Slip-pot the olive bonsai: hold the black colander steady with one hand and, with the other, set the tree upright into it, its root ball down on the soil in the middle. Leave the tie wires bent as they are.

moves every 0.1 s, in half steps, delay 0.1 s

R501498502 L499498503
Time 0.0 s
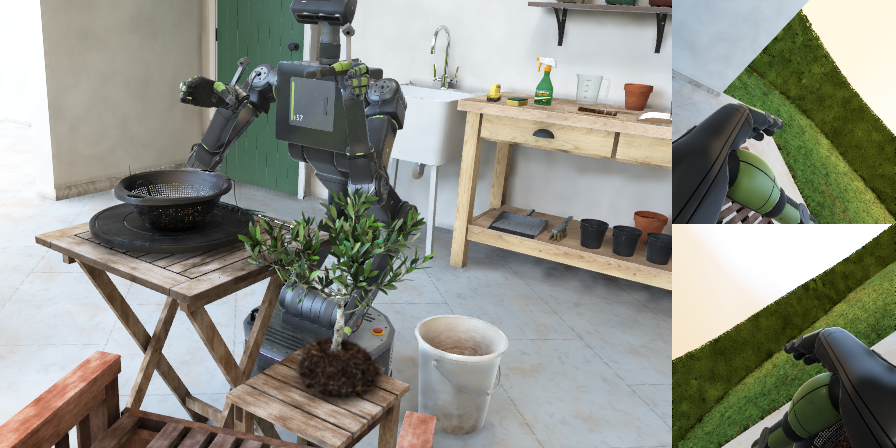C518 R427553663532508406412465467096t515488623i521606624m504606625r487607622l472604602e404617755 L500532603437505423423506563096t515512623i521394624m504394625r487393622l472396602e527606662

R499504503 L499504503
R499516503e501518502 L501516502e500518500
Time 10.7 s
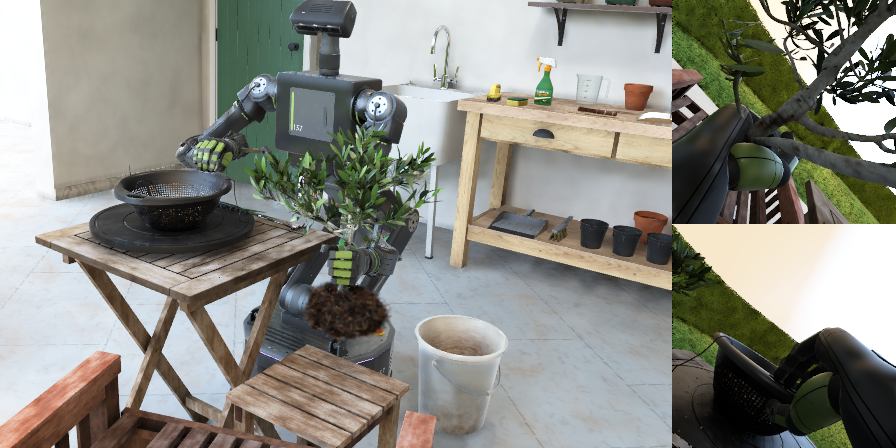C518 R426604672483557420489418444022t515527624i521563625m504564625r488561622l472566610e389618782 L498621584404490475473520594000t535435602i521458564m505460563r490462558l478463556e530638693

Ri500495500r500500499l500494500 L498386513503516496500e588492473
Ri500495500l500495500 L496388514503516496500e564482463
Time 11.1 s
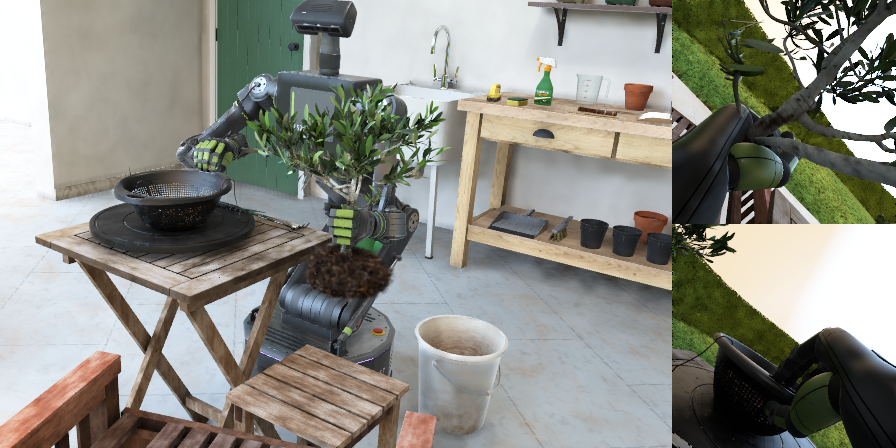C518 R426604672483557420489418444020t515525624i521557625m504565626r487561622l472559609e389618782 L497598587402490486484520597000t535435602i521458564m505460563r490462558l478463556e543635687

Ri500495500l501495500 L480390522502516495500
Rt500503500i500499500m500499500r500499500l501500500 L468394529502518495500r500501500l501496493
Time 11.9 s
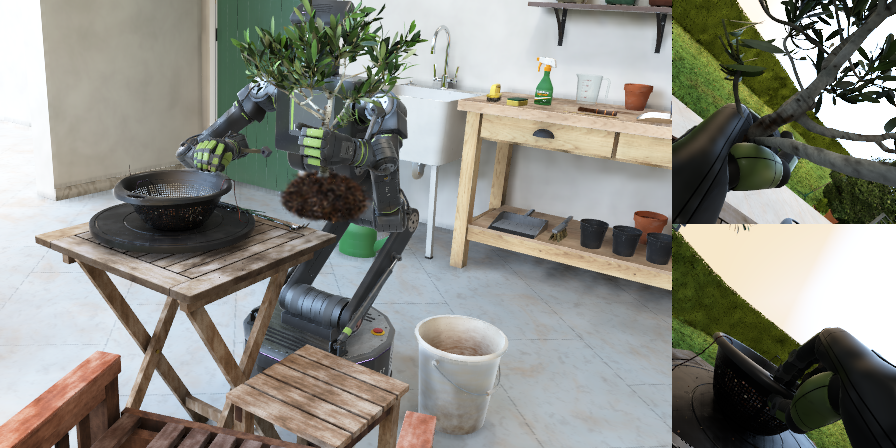C518 R426604672483557420489418444009t516534623i521552625m504563625r487560622l473555609e389618782 L478560602402490516513520597000t534434601i521458564m505460563r490463558l478463556e540624670

Rm500495498 L414454560499528494500t500499500r500499500
L412460561499528494500
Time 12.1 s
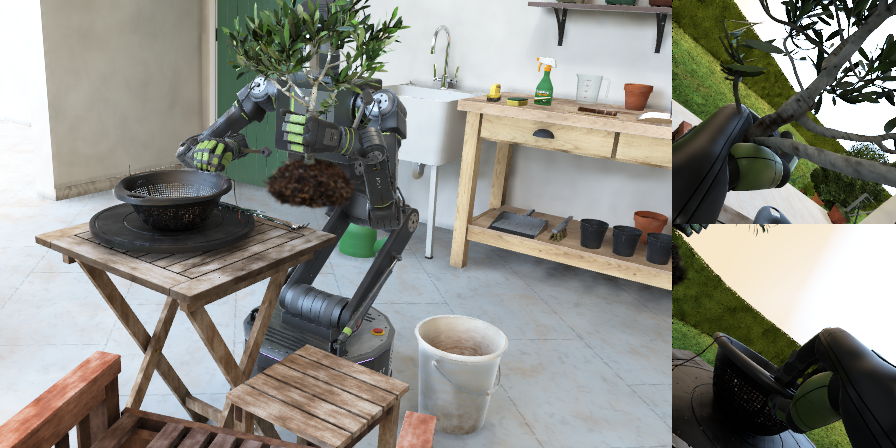C518 R426604672483557420489418444009t515534623i521552625m504563625r487560621l473555609e389618782 L471556606403490523521521596000t534434601i521458564m505460563r490463558l478462556e538623669

L412466561499526494500e448474480
Rr500499500 L411470562500526496500
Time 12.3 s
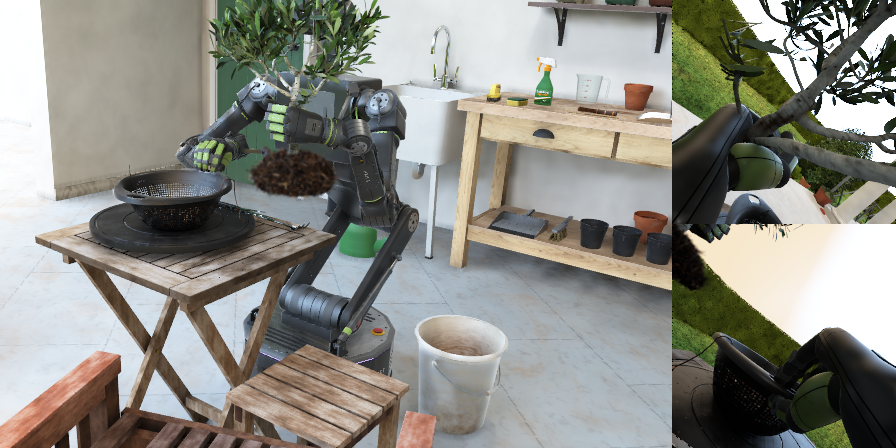C518 R426604672483557420489418444009t515534623i521552625m504563625r487560621l473554609e389618782 L461552613406490533531521593000t534435602i521458564m505460563r490462559l478462556e534621666

L411474562499526494500
L410478560497524495500
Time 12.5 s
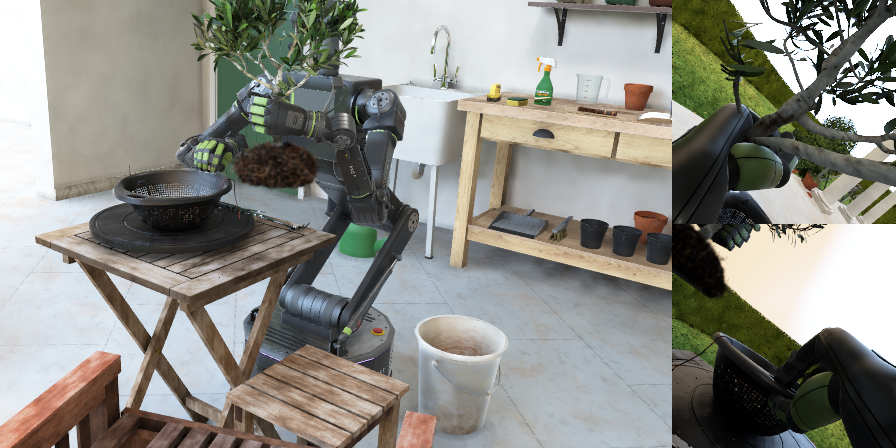C518 R426604672483557420489418444009t515534623i521552625m504563625r487560621l473554609e389618782 L449549621411489544542520589000t534435602i521458564m505460563r490462559l478462556e524618666

L411482559497524495500e463470486
L411486559497524495500e475466479
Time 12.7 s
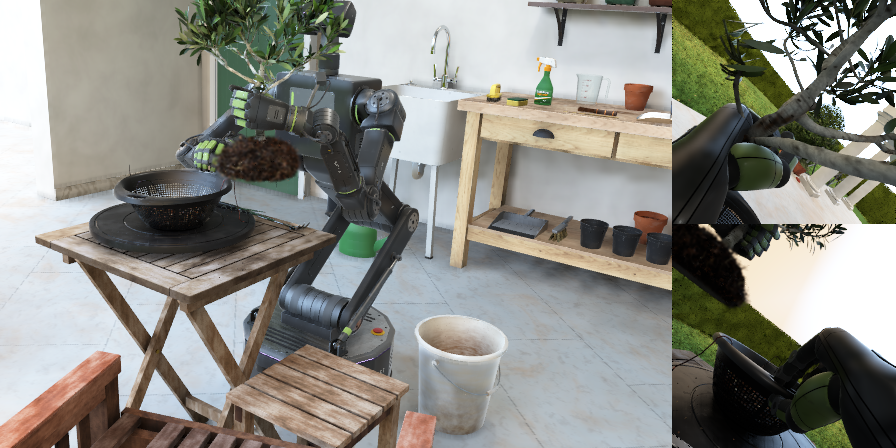C518 R426604672483557420489418444009t515534623i521552625m504563625r487560621l473554609e389618782 L440548628415489552549521584000t534435602i521458564m505460563r490462559l478462555e519616665

L413490558497522495500e480464476
L413492558497522495500e479460477
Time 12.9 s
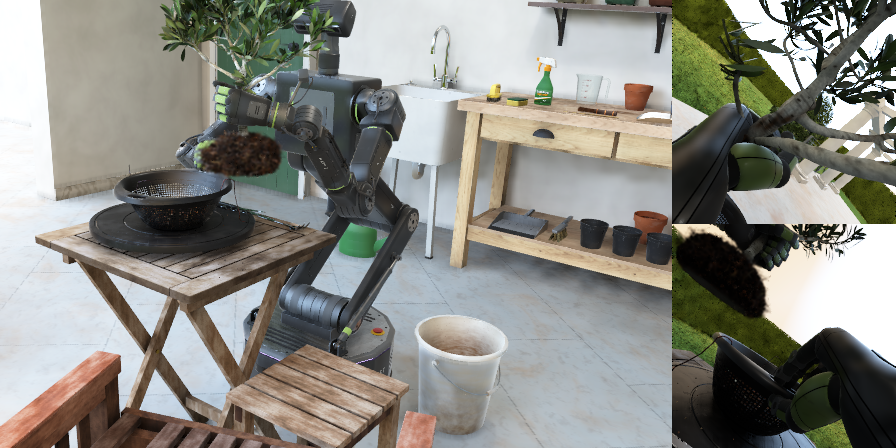C518 R426604672483557419489418444009t515534623i521552625m504563625r487560621l473554609e389618782 L430547634420490560557521579000t534435602i521458564m505460563r490462559l478462555e517613664

L414494555497520495500e480454475
L419494553497518495500t500498499e481452474
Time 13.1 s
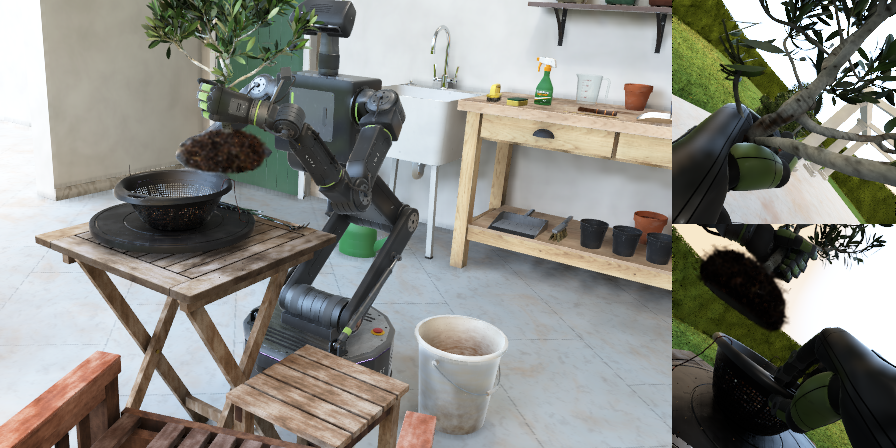C518 R426604672483557420489418444009t515534623i521552625m504563625r487560621l473554609e389618782 L420547640426489566563521575000t534435602i521458564m505460563r490462559l478462555e514609662

L430496547497516495500e479452477
L443496538497514495500l499496492e477456483
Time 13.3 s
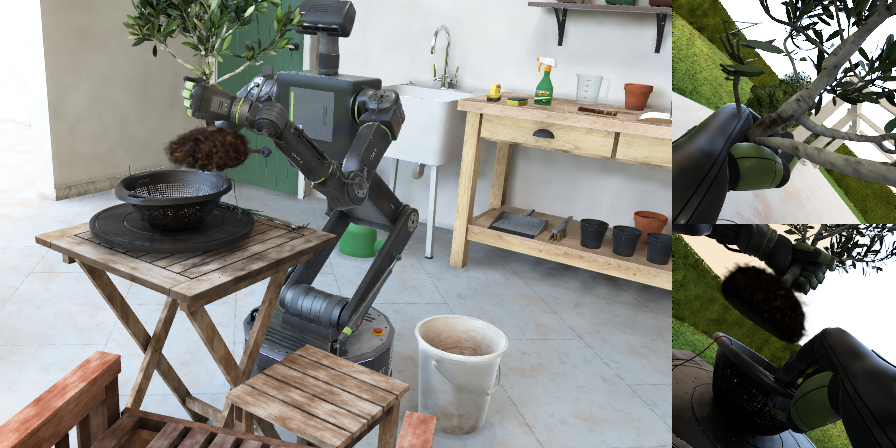C518 R426604672483557419489418444009t515534623i521552625m504563625r487560621l473554609e389618782 L412547646430489571568521570000t534435602i521458564m505460563r490462559l478462555e511605660

L456494528495512496500e474464489
L474494519t500499498
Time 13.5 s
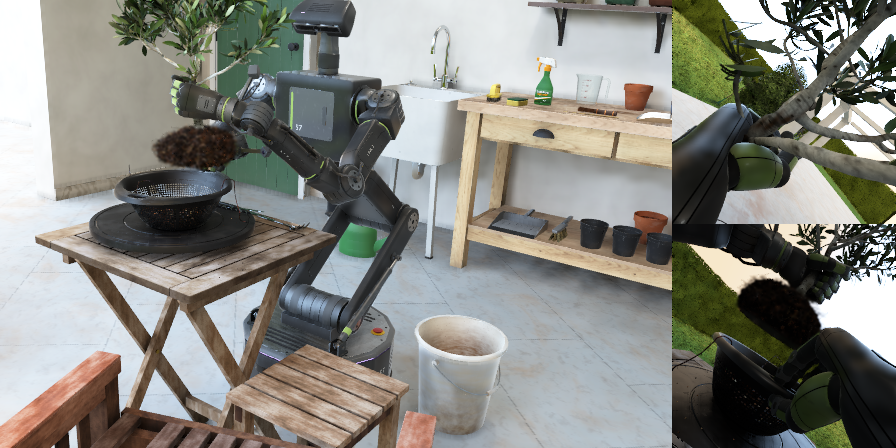C518 R426604672483557419489418444009t515534623i521552625m504563625r487560621l473554609e389618782 L406547649434489574572520567000t534435602i521458564m505460563r490462559l478462555e508603660

L491492509495502496500l499497492
hold
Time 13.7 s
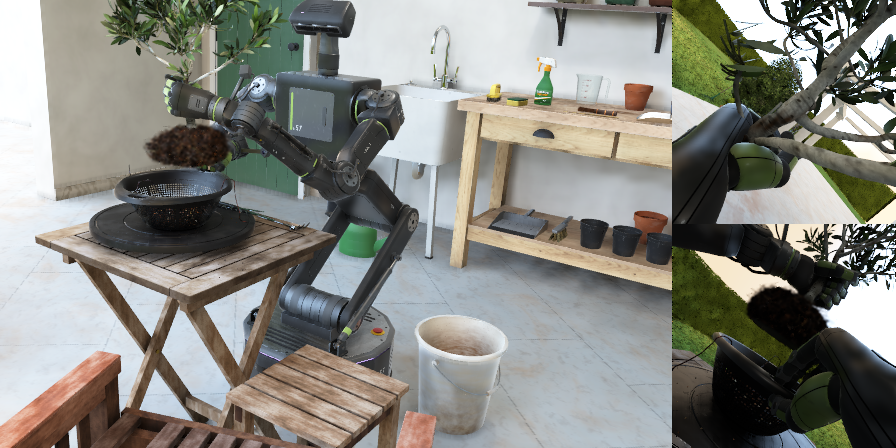C518 R426604672483557419489418444009t515534623i521552625m504563625r487560621l473554609e389619782 L403547651436489576573521565000t535435602i521458564m505460563r490462559l478462555e507602660

Ll499498492
Ll501500499
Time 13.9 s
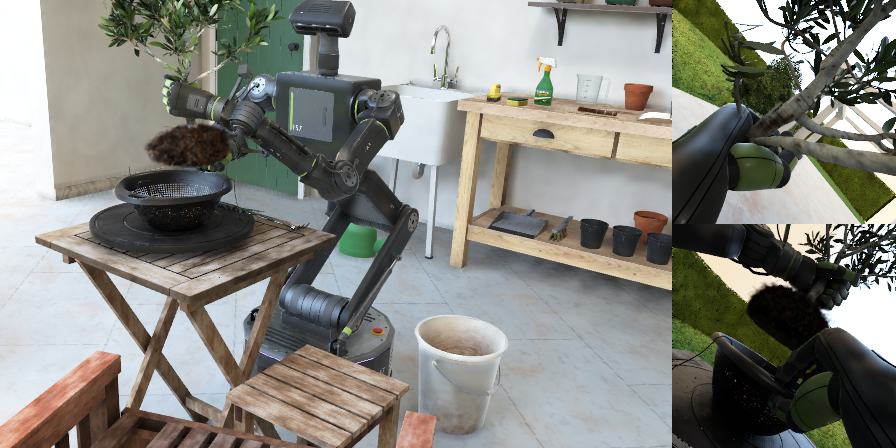C518 R426604672483557419489418444009t515534623i521552625m504563625r487560621l473554609e389618782 L403547651436489576573521565000t535435601i521458564m505460563r490462559l476459549e507602660

Lr500501500l501501501
Lt499498500l502502502
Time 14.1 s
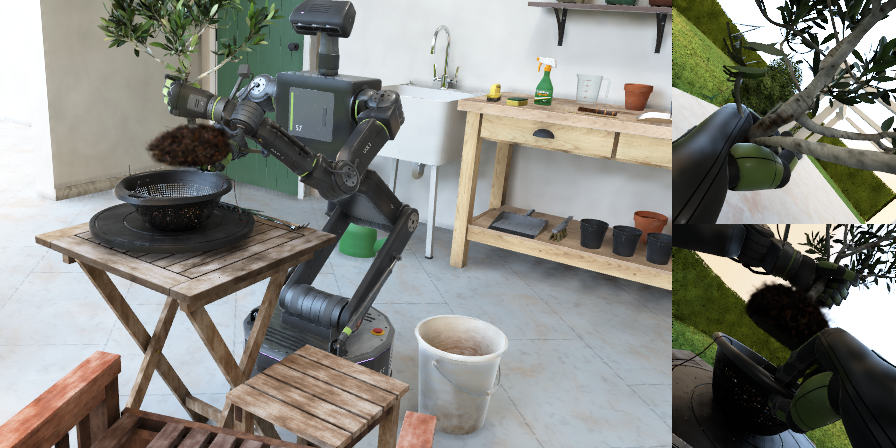C518 R426604672483557419489418444009t515534623i521552625m504563625r487560621l473554609e389618782 L403547651435489576573521565000t535435601i521458564m505460563r490462559l476459548e507602660

Ll502502502
Ll502502503
